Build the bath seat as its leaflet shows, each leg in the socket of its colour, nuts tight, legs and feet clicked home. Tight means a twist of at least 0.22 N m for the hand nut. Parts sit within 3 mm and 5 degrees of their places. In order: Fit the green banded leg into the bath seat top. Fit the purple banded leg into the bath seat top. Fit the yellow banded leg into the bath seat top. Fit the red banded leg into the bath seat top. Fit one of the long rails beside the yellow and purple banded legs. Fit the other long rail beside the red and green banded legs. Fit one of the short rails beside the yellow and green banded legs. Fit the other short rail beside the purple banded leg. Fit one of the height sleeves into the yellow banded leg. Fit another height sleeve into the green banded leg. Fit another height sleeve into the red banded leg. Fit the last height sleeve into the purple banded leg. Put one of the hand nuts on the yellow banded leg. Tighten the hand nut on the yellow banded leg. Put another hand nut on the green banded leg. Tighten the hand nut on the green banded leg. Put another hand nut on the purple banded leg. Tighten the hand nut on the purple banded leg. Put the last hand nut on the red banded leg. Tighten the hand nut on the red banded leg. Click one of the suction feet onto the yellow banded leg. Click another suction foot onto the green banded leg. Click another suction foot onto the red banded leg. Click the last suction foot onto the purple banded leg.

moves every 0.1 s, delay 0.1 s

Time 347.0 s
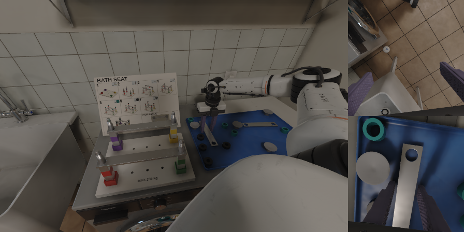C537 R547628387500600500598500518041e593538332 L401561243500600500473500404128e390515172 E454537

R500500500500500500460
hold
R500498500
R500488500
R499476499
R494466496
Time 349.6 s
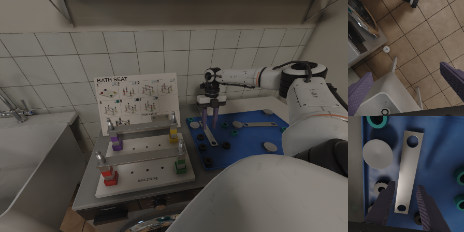C537 R548622382504598479598500518042e585536336 L401561243499600500473500404128e390515172 E454537

R500516500
R500511500
R500507500
R500504500
R500502500
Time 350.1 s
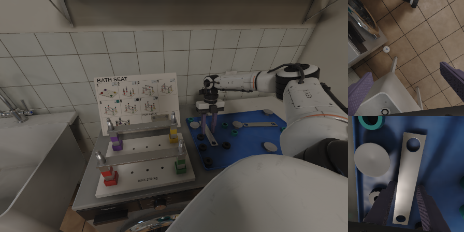C537 R548628382504598480598500518042e584537337 L401561243499600500473500404128e391515172 E454537

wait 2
R500500500500500500460
R500500500500500500460
R500500500500500500460
hold
R500500500500500500490
R500500500500500500490
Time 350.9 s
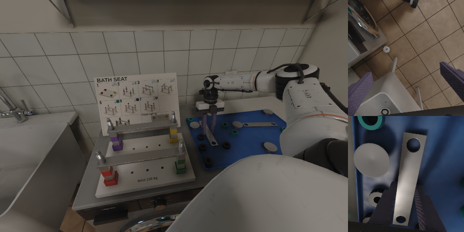C537 R548628382504598480598500518034e584537337 L401561243500600500473500404128e391515172 E454537

R500494500500500500490
R500483500
R497470498
R492461493
R487458489
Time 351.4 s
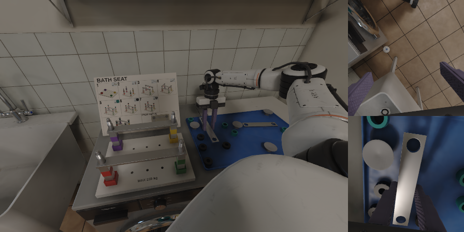C537 R546616381504598480598500518034e587536335 L401561243500600500473500404128e390515172 E454537

R482458485
R479460481499500500500
R476462479
R473464477
R471466476
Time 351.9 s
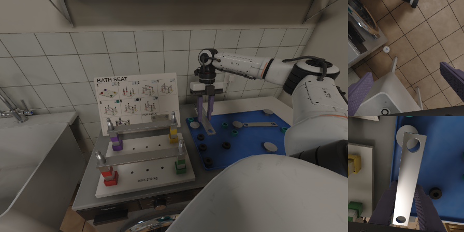C537 R534595371504598480598500518034e588532335 L401561243499600500473500404128e390515172 E454537

R470469474
R469471473
R468473473
R467476472e483484506
R469481473e484484505
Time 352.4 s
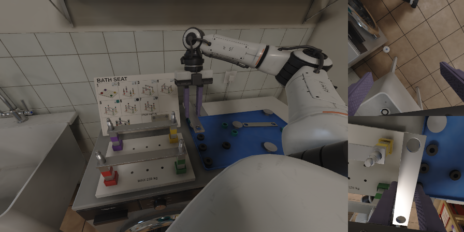C537 R517579356504598480598500518034e581526337 L401561243499600500473500404128e390515172 E454537

R471485476e483487505
R476491479e486491504
R481497483
R487500490
R494500496
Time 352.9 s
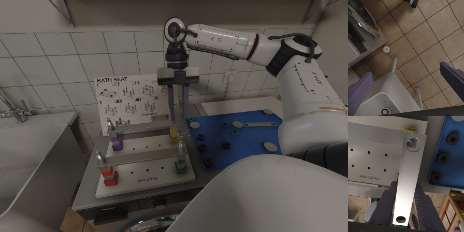C537 R505576346504598480598500518034e574522340 L401561243499600500473500404128e391515172 E454537

hold
hold
R501509500
R501517501
R501520501
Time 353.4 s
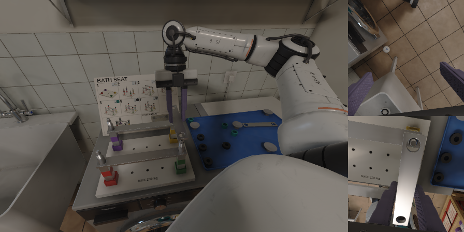C537 R505579346504598480598500518034e574523340 L401561243500600500473500404128e390515172 E454537

R500518501
R500515500
R501513499
R500510500
R500509500
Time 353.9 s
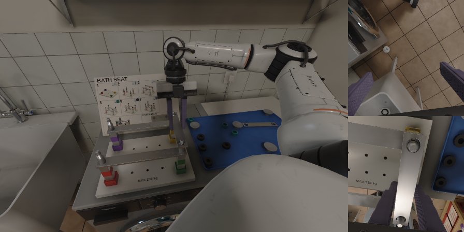C537 R505588346504598480598500518034e575526340 L401561243499600500473500404128e390515172 E454537

R500509500
R500509501
R500505501
hold
hold
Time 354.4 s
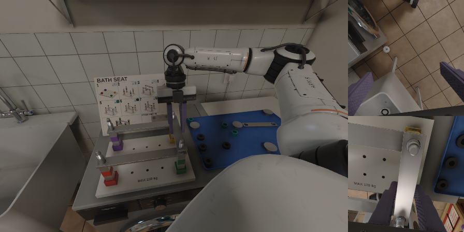C537 R505591346504598479598500518034e575527340 L401561243500600500473500404128e390515172 E454537

R500504501
R500507501
R500507501
R500505501
R500504501
R500503501
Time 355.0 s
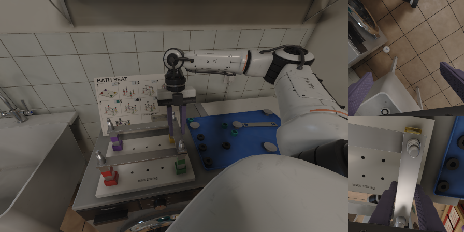C537 R505594346504598479598500518034e575528340 L401561243499600500473500404128e390515172 E454537

R500502501
hold
hold
R500500501501500500510
R500500501501500500509
